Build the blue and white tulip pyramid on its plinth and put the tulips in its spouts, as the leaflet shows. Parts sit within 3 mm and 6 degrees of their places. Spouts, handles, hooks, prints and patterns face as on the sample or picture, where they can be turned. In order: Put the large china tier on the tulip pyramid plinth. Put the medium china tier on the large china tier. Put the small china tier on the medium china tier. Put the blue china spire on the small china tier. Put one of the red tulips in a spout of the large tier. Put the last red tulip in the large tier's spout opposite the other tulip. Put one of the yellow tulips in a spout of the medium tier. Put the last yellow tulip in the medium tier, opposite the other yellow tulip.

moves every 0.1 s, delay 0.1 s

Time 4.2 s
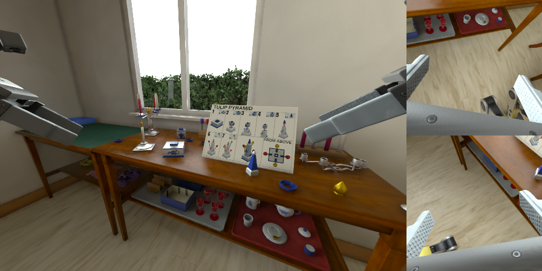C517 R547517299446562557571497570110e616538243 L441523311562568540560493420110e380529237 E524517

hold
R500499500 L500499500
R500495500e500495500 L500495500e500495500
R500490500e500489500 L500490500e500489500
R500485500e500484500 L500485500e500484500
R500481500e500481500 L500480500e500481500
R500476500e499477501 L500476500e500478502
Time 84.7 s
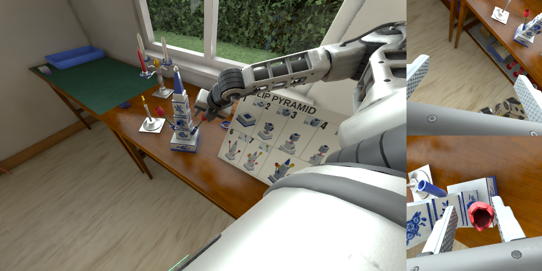C548 R501591349467584543591540491045e589526319 L394509222500568573600493506110e423514131 E467548

hold
hold
R503493498
R506485496
R509479496500498499500
R509478500501495498500
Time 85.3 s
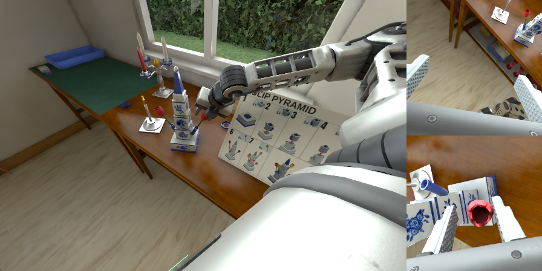C548 R502588348467584543591541491045e591525317 L394509222500568573600493506110e423514131 E467548

R507486514502493497500
R503496530502492496500
R501502544502490495500
R500504552502489494500e484493511
R501504554503488494500e481492512
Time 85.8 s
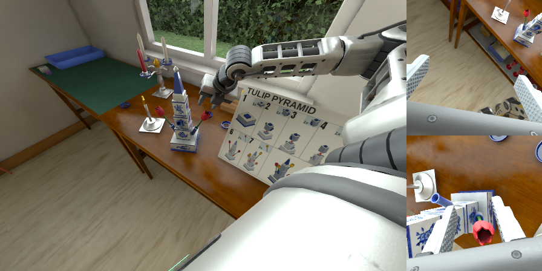C548 R505582359466585541594535505045e592525316 L394509222500568573600493506110e423514131 E467548

R503503554503487494500
R509504553503487494500
R515505552503486493500
R526506546504485492500
R536505539504484492500
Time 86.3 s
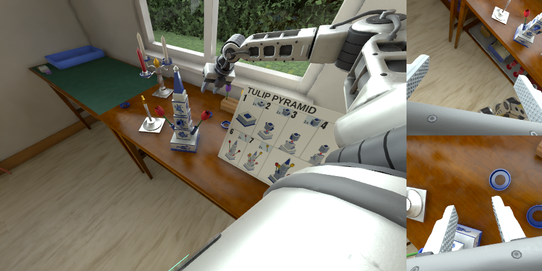C548 R509584387467587536593523528045e582523322 L394509222500568573600493506110e423514131 E467548

R546505529504484493500
R551504521504485493500
R554505512503487493500
R555504507503487494500
R554504505503488494500
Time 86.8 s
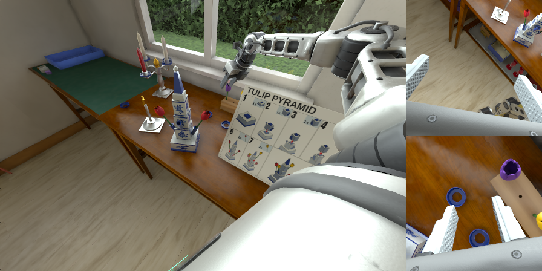C548 R533587401469589533584509553045e585527321 L394509222500568573600493506110e423514131 E467548

R551504504503489494500
R538503503502491496500
R525502502501494497500
R511501501
R504500501
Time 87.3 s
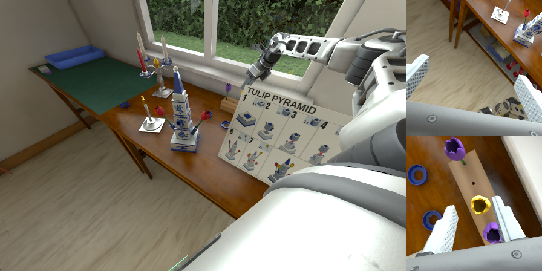C548 R555588403471590531574501568045e591529317 L394509222500568573600493506110e423514131 E467548

hold
hold
R498508501e497499501
R497516502e494501505
R495526504
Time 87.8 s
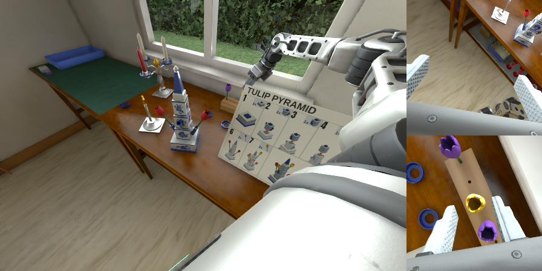C548 R556589404471591531573500568045e591529318 L394509222500568573600493506110e423514131 E467548

R495532505
R496526504
R498515503
R499506501
hold
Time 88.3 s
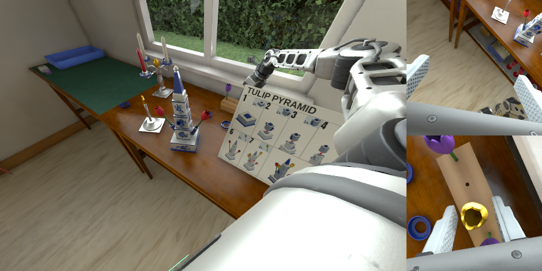C548 R554602405471591531573500568045e586533321 L394509222500568573600493506110e423514131 E467548

hold
R501500500500500499470
hold
R500500500500500500500
hold
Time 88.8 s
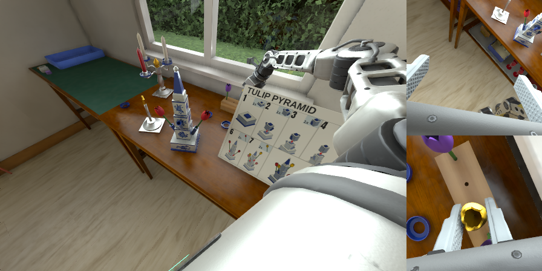C548 R554603406472591531573500568027e586533321 L394509222500568573600493506110e423514131 E467548

hold
hold
hold
R500491500500500500492
R500480500
R499465500
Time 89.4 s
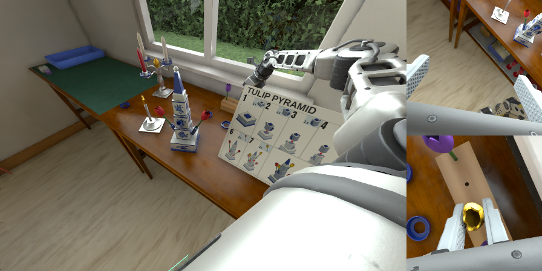C548 R554601406472591531573500568022e586532321 L394509222500568573600493506110e423514131 E467548

R499456500
R496459498498503500500
R490468495495506499500
R475478490494508499500
R461484484493509499500e491488504
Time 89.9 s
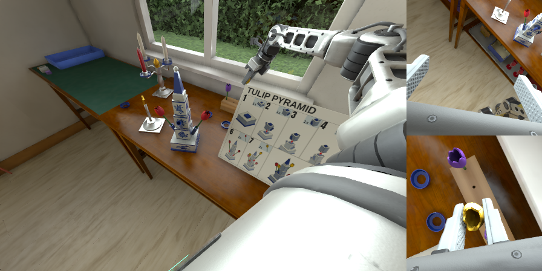C548 R552582405473592529576502565022e588526320 L394509222500568573600493506110e423514131 E467548

R453487480492510499500e487486505
R451486478491511499500e482484507
R450486478491512499500e478487509
R450486478492512499500e475488510
R450486478492511499500e471487510
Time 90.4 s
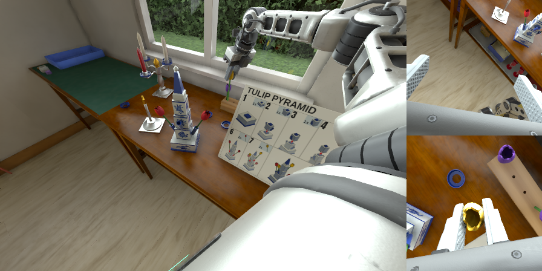C548 R529574395480596521587508548022e580519323 L394509222500568573600493506110e423514131 E467548

R450485478491511499500
R450485479491512499500
R450485479492512499500
R451486478492511499500
R453486479492510499500
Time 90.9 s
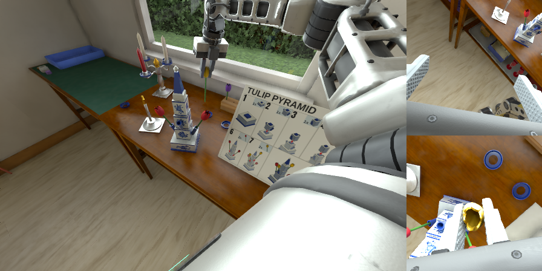C548 R502566383485598509596512527022e562513328 L394509222500568573600493506110e423514131 E467548

R464490485494508500500
R477494490496505500500
R490497495
hold
hold
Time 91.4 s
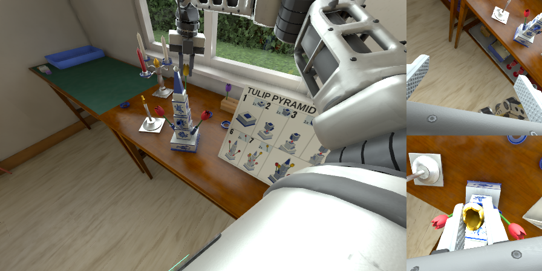C548 R486561376487599502598512514022e548510329 L394509222500568573600493506110e423514131 E467548

R500506498500500500500
R499512495
R499517493
R499518492
R499518492
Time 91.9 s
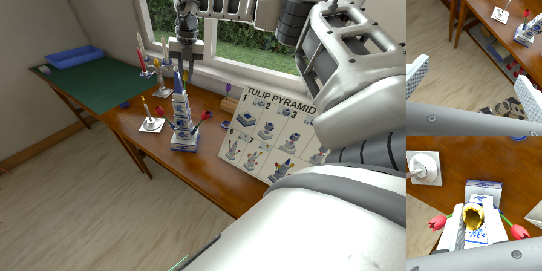C548 R485567374487599502598512514022e549512329 L394509222500568573600493506110e423514131 E467548

R499518492
R499517493
R499514494e502501500
R500507496
hold
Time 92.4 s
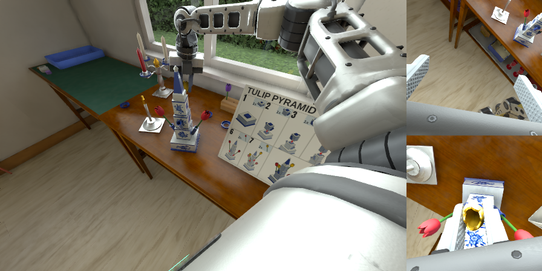C548 R485575370487599502598512514022e552514329 L394509222500568573600493506110e423514131 E467548

R500500500
hold
R500500500500500500523
R500500500
hold
hold
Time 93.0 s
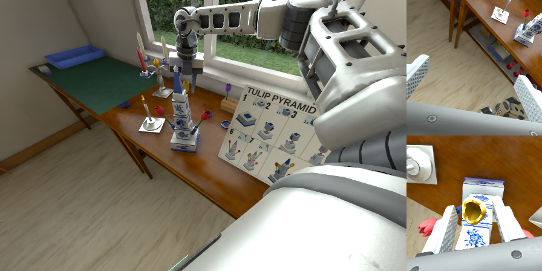C548 R485575370487599502598513514045e552514329 L394509222500568573600493506110e423514131 E467548

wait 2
R501492502
R502482504500499500500
R503469506502496500500
R506462508503492501500
R515470509504490501500
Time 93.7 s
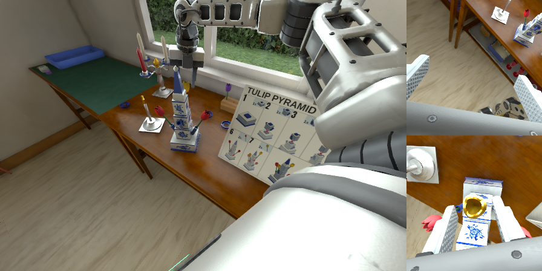C548 R485568371487599502598512516045e552511329 L394509222500568573600493506110e423514131 E467548

R526486508504489501500
R539502507504488501500
R548511506505487502500
R552516505505486502500
R552517505505486502500
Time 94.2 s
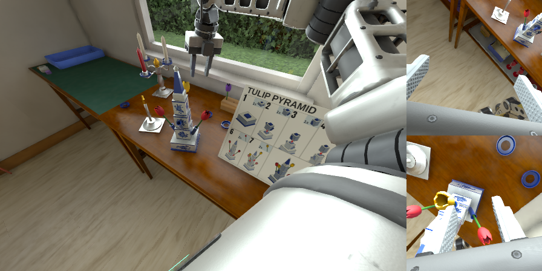C548 R501562375484598507592513538045e567511326 L394509222501568573600492506110e423514131 E467548

R552517506505487501500
R552516506505487501500e538513483
R553516505504487501500
R552516505504486502500
R552517505505486502500
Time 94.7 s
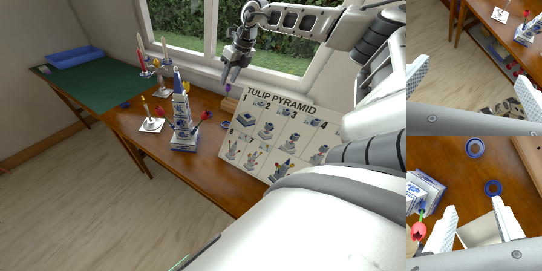C548 R529571378478597511579511560045e589520318 L394509222501568573600492506110e423514131 E467548

R552517506505487501500
R553517506505487501500
R552516506505486501500
R552516505505486502500
R552516505505486502500
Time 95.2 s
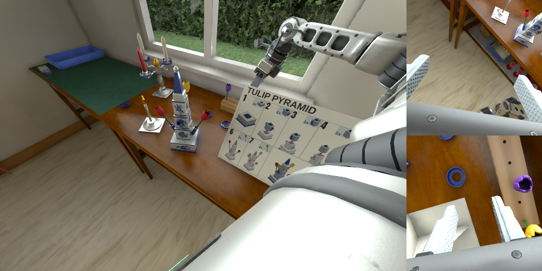C548 R557580381472595514561507579045e602528307 L394509222500568573600493506110e423514131 E467548

R551516505505487501500
R547515505505487501500
R536511504504490501500
R524507502503494500500
R511503501502497500500
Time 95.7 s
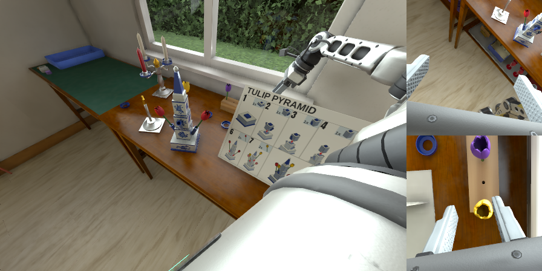C548 R582588383466593514542501591045e606531303 L394509222500568573600493506110e423514131 E467548

hold
hold
hold
R498508501499500499500
R497516501
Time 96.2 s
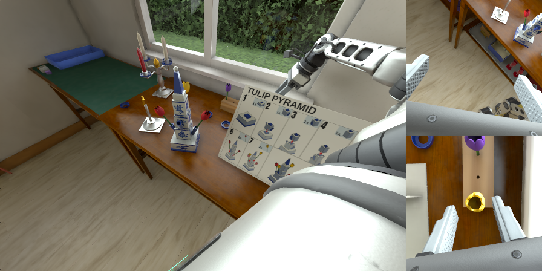C548 R585589383465593515540500592045e606531303 L394509222500568573600493506110e423514131 E467548

R495526502
R495532502
R495526502
R498515501
R499506501
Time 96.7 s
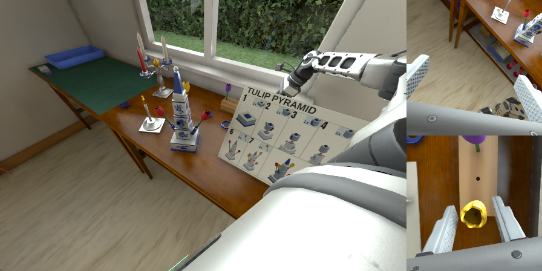C548 R583602384466593514539501592045e603532307 L394509222500568573600493506110e423514131 E467548

hold
hold
R500499500500500500470
hold
hold
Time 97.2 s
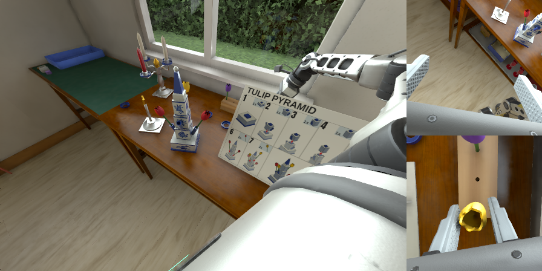C548 R583603385466593514539500592028e602532307 L394509222500568573600493506110e423514131 E467548

hold
hold
hold
R500492500
R500481500500500500492
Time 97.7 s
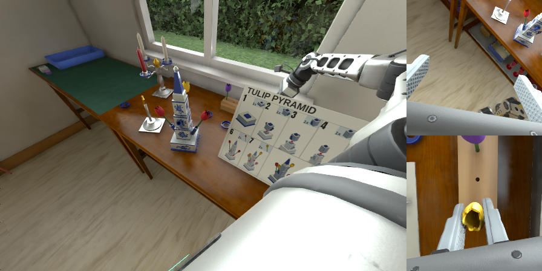C548 R583602384466593514539500592022e602532307 L394509222500568573600493506110e423514131 E467548

R500465500
R500453500500499500500
R500446500501497499500
R498445499503494498500
R491448497504492498500
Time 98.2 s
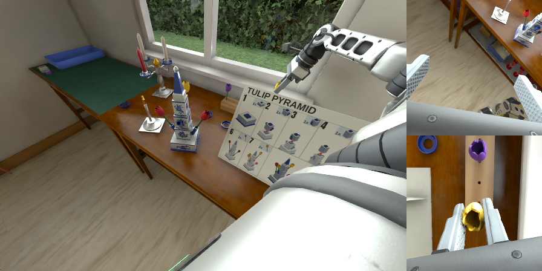C548 R583580385466593515537499593022e605530305 L394509222500568573600493506110e423514131 E467548

R481454494503491497500
R467468491503491497500
R454480487504492498500
R448488485504492498500
R447491484503492498500e497493503 Le500500501
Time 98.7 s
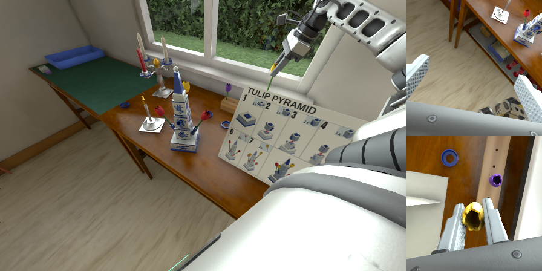C548 R567562380469593517522490597022e605528304 L394509222500568573600493506110e423514131 E467548

R446492484503492499500
R445491483503492499500
R447493480503492498500
R448492479503492498500
R450492476503492498500
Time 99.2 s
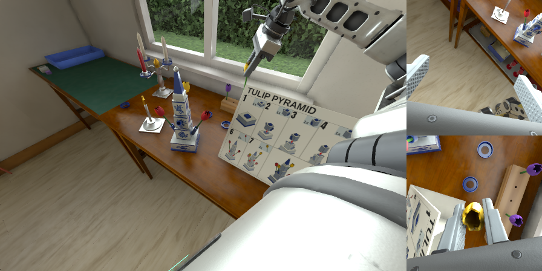C548 R538557371470594518507483598022e602525308 L394509222500568573600493506110e423514131 E467548

R451492474503492498500
R452491471503492499500e485486511
R454491469503492499500e483484511
R456491466504492498500e481483511
R458492464504492498500
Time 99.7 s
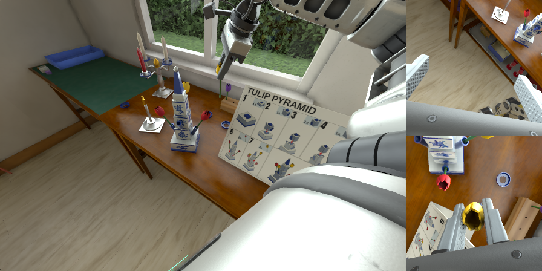C548 R513553356471594519492477597022e594518314 L394509222500568573600493506110e423514131 E467548

R460492462503492498500
R461492460503492498500
R461492459503492498500
R462493460503492498500e468477508
R463498462503491498500
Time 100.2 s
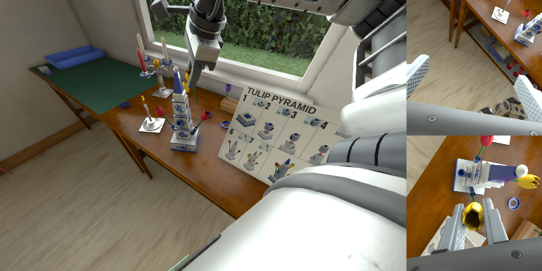C548 R491549335472593521477472593022e580509320 L394509222500568573600493506110e423514131 E467548

R465505467504490498500
R473519480504490498500
R483530494504491498500
R492530503502493499500
R498522506501495499500
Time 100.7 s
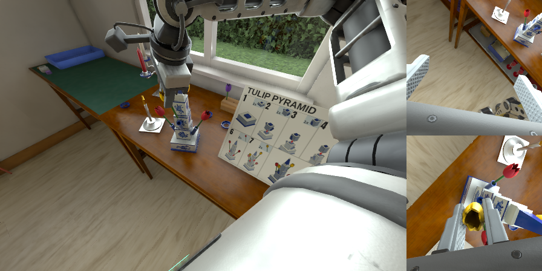C548 R477557324472593523460467586022e564503324 L394509222500568573600493506110e423514131 E467548

R500511505
R501504502501500500500
hold
hold
hold
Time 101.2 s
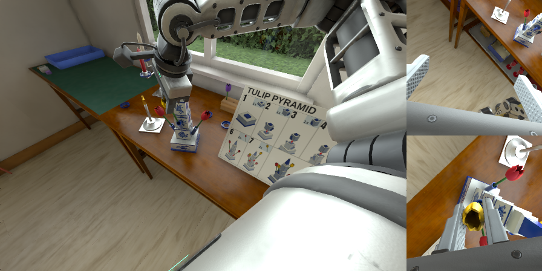C548 R477561325472593524458466584022e563506325 L394509222500568573600493506110e423514131 E467548

hold
R500505503e500499500
R500511506
R500516508
R501519508
R501519508
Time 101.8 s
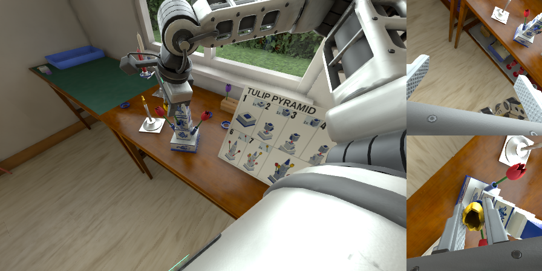C548 R477567328472593524458466584022e563507326 L394510222500568573600493506110e423514131 E467548

R502518508
R502516507
R501513506
R500508503
hold
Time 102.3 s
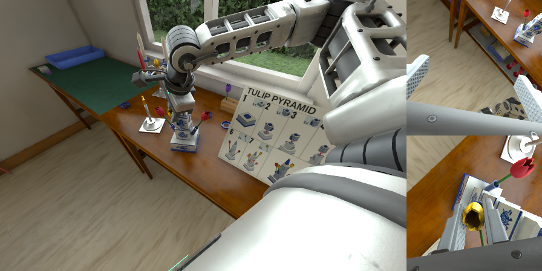C548 R478575331472593524458466584022e564512327 L394509222500568573600493506110e423514131 E467548

R500500500
hold
R500500500500500500523
hold
hold
hold
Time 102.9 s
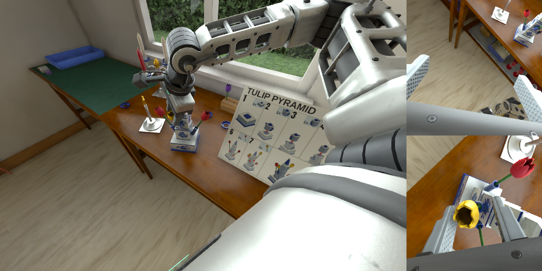C548 R478575331472593524458466584045e564512327 L394509222500568573600493506110e423514131 E467548

hold
hold
R501494498
R502487496
R502477492
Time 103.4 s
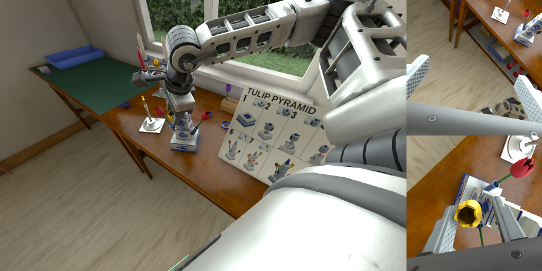C548 R478574331472593524458466584045e564512327 L394509222500568573600493506110e423514131 E467548

R499470489e499482494
R490467486e489479495
R481467484
R476467483
R476469484
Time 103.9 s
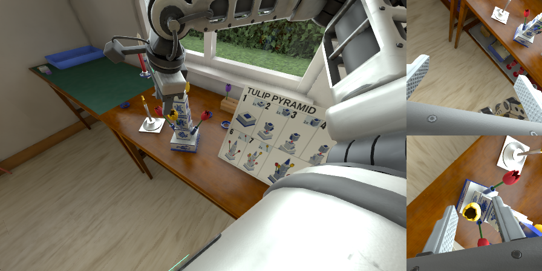C548 R473557324472593524458466584045e561504325 L394509222500568573600493506110e423514131 E467548

R482477488
R489486493
R494494497
R498498499
R500500500
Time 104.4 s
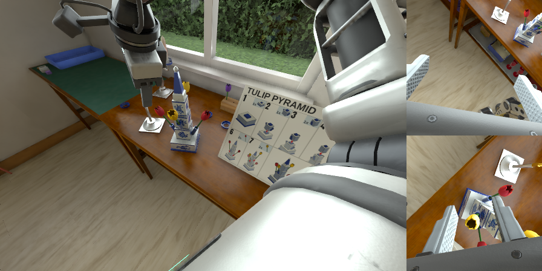C548 R466549319472593524458466584045e552497324 L394509222500568573600493506110e423514131 E467548

hold
hold
hold
hold
hold
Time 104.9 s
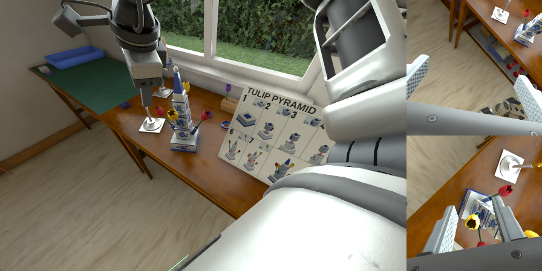C548 R466549319472593524458466584045e552498324 L394509222500568573600493506110e423514131 E467548

hold
hold
hold
hold
hold
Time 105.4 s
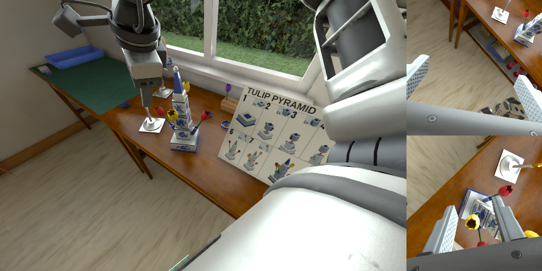C548 R466549319472593524458466584045e552498324 L394509222500568573600493506110e423514131 E467548

done
